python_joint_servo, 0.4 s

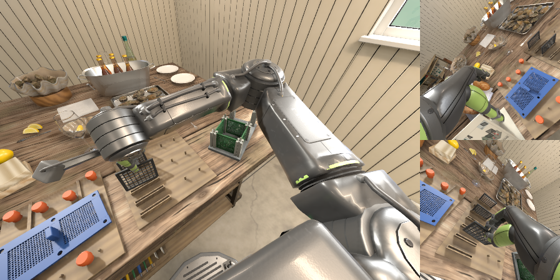R joints 101 13 -88 116 63 -90 90, 403 57 197, 2 -1 -100, 97 22 2, 0, tips 15 39 124, 24 54 125, 5 53 125, -10 40 62, -21 40 56. L joints 112 93 -71 118 -87 93 -154, 354 414 323, 1 -1 -100, -100 0 -1, 96, tips 15 12 123, 21 -106 124, 4 -106 125, -13 -107 122, -28 -104 102. Torso joints 334. Base. Camera 95 -31 545, 64 -30 -71, -42 -91 0
right.servo_j([1.757, 0.227, -1.535, 2.029, 1.101, -1.577, 1.577])
right.gripper.move(0.000)
right.move_thumb(0.015, 0.039, 0.124)
right.move_index(0.024, 0.054, 0.125)
right.move_middle(0.005, 0.053, 0.125)
right.move_ring(-0.010, 0.040, 0.062)
right.move_little(-0.021, 0.040, 0.056)
left.servo_j([1.959, 1.614, -1.234, 2.062, -1.522, 1.628, -2.689])
left.gripper.move(0.096)
left.move_thumb(0.015, 0.012, 0.123)
left.move_index(0.021, -0.106, 0.124)
left.move_middle(0.004, -0.106, 0.125)
left.move_ring(-0.013, -0.107, 0.122)
left.move_little(-0.028, -0.104, 0.102)
torso.move(0.334)
base.move(0.000, 0.000, 0.000)

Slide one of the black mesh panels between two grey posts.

right.servo_j([1.771, 0.438, -1.469, 2.052, 1.166, -1.516, 1.346])
right.move_thumb(0.017, 0.057, 0.116)
right.move_index(0.022, 0.045, 0.121)
right.move_middle(0.005, 0.044, 0.120)
right.move_ring(-0.010, 0.041, 0.057)
right.move_little(-0.021, 0.040, 0.053)
left.servo_j([1.960, 1.614, -1.234, 2.063, -1.522, 1.628, -2.687])
